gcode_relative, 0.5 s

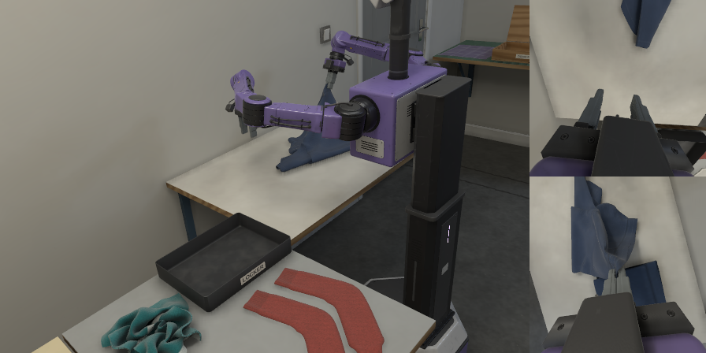R 602 -314 246, 3 42 -91, 100 -8 0, 4. L 594 212 202, 0 0 -100, -100 9 0, 50. Base. Camera -748 1328 900, 67 -58 -46, -69 -71 -10

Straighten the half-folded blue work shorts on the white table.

T1 G91 G1 X2.3 Y43.5 Z0.6 A0.0 B0.1 C4.3 S0.0
T2 G91 G1 X2.0 Y-6.5 Z0.1 A0.0 B0.1 C-0.7 S50.4
M100 (base) 17.4 -0.6 -4.4
